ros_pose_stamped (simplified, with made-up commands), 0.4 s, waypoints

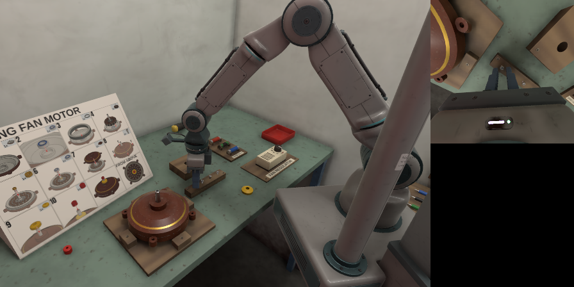R 266 441 46, -1 0 -100, 99 -17 0, 17. Camera -415 515 590, 85 -16 -51, -16 -99 5
pose: {position: {x: 0.2661, y: 0.4409, z: 0.0455}, orientation: {x: -0.765, y: -0.644, z: 0.003, w: 0.000}}
gripper: {position: 0.0174}

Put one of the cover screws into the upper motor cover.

pose: {position: {x: 0.2661, y: 0.4407, z: 0.0409}, orientation: {x: -0.765, y: -0.644, z: 0.003, w: 0.000}}
